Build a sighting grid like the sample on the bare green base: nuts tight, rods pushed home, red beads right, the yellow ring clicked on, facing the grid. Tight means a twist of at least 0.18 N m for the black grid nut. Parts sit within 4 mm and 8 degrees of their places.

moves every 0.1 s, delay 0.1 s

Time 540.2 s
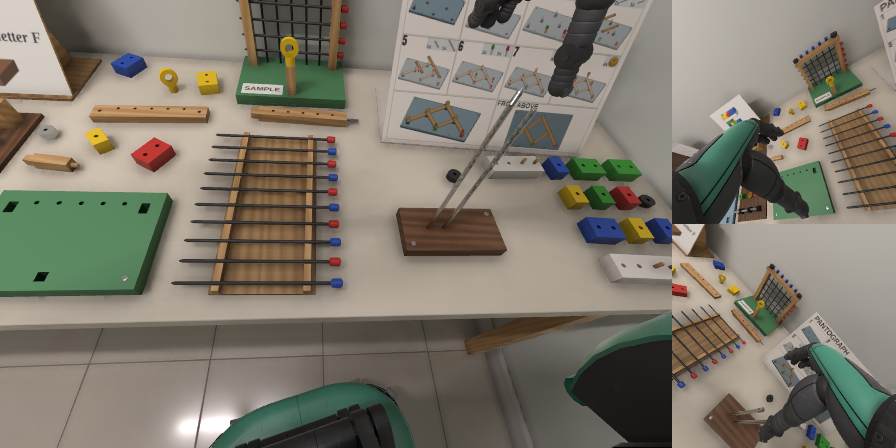C557 R546527319500600501472499596096t515488623i521606624m504606625r487607622l472604602e625507258 L455516302500600499528499404096t515512623i521394624m504394625r487393622l472396602e393495235 E483541

hold
R500497499 L500497499
R500491499e500490496 L500491498e500501506
R501484498501500500500e501479493 L501484498501500500500e500499509
R501477498e501469490 L501478498e501492507
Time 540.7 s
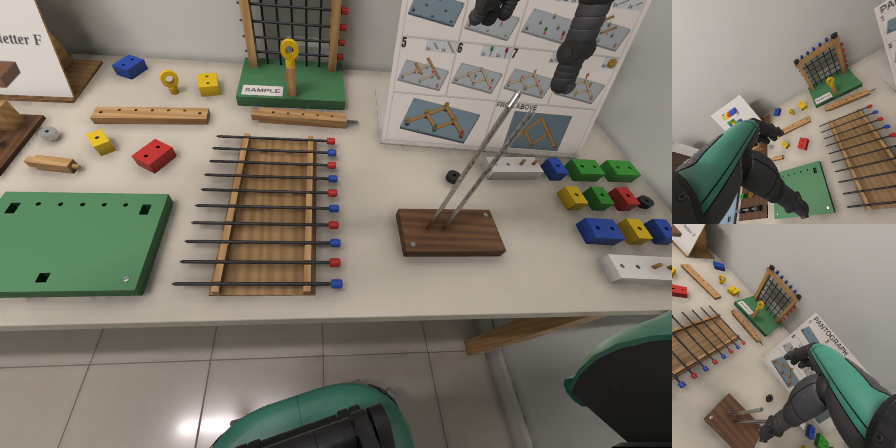C557 R546526319500600501472499596096t515488623i521606624m504606625r487607622l472604602e625507258 L455515302500600499528499404096t515512623i521394624m504394625r487393622l472396602e393496236 E483541

R501474497e500463489 L501473497e503487505
R500471498e498460489 L500471498e505485505
R500473500e498463490 L500473500e505484503
R499479501e499469492 L500480501e504485500
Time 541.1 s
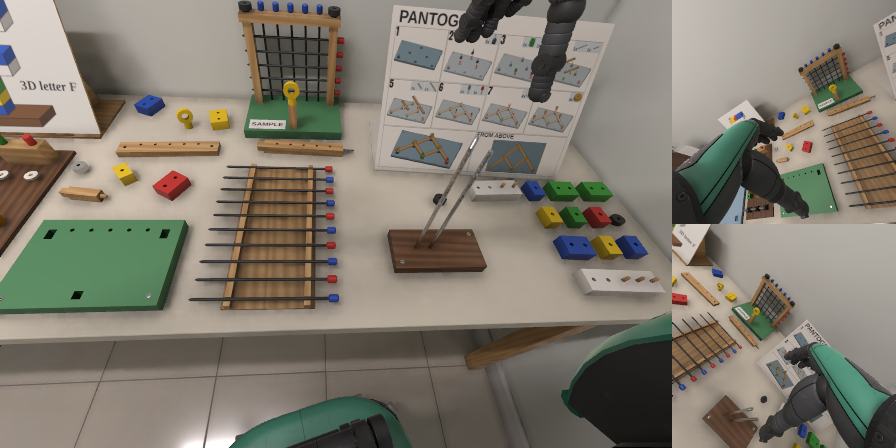C553 R544527325500600502472498596096t515488623i521606624m504606625r487607622l472604602e623505260 L453516307500600500528500404096t515512623i521394624m504394625r487393622l472396602e392505244 E483541

R500483501e500474494 L499483501e503486500
R500482500e500474494 L500482500e503486499
R500481500e500473494 L500481500e503485499
R500480500e499472494 L500481500e503485500
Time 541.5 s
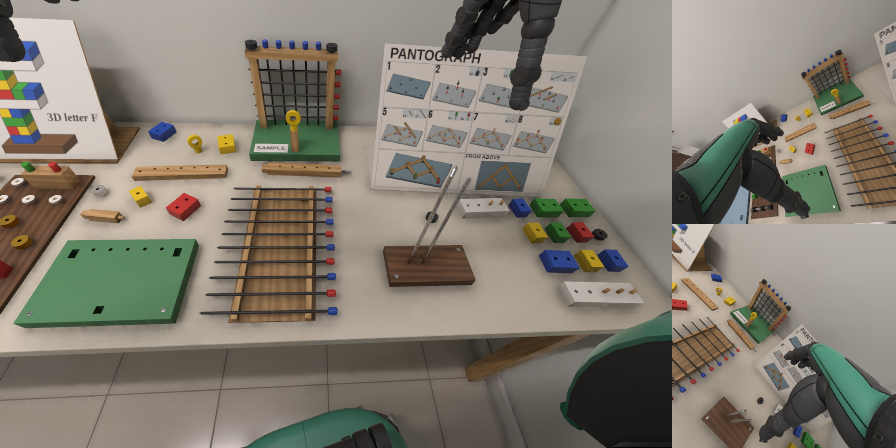C551 R543530329500600501471499596096t515488623i521606624m504606625r487607622l472604602e621503261 L452518311500600500529500404096t515512623i521394624m504394625r487393622l472396602e392508248 E483541

R500481500e499473495 L500481500e503486500
R500481500e499473495 L500481500e504486500
R500481500e499473495 L500481501e504486500
R500480501e499473496 L500480501e504486501
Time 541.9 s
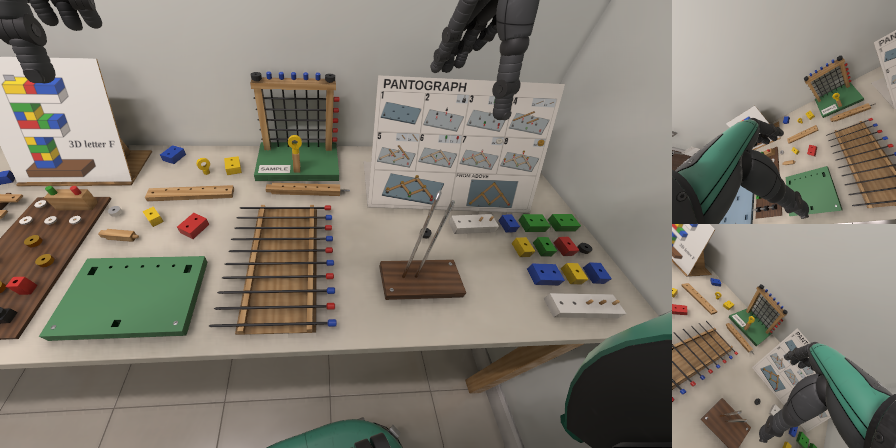C549 R541532333500600502471498596096t515488623i521606624m504606625r487607622l472604602e619501264 L450520316500600500529500404096t515512623i521394624m504394625r487393622l472396602e393513252 E483541

R500481501e499473497 L500481501e504486501
R500480501e499472497 L500480501e504487502
R500481501e499471497 L499482501e504488502
R499485501e499474498 L499486501499500500500e503491502
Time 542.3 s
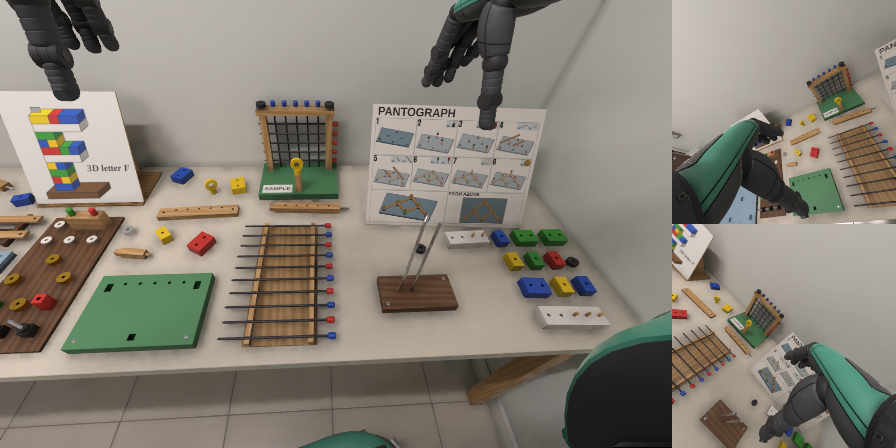C547 R540534338500600501471499596096t515488623i521606624m504606625r487607622l472604602e617501266 L449523320500600500529500404096t515512623i521394624m504394625r487393622l472396602e393517256 E483541

R499493501499500500500e499484500 L499493501e504499504
Le503505505
L500501501
hold
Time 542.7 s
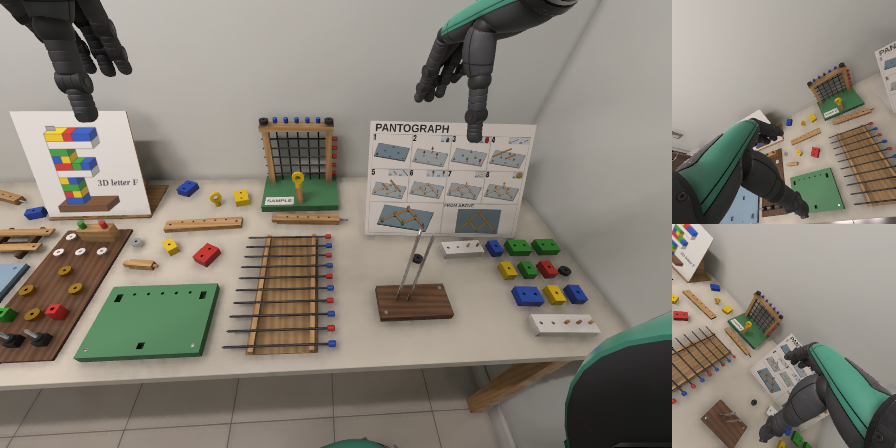C546 R539538340500600500471500596096t515488623i521606624m504606625r487607622l472604602e616499268 L448526322500600499529499404096t515512623i521394624m504394625r487393622l472396602e394522259 E483541

hold
hold
E507498
E527491
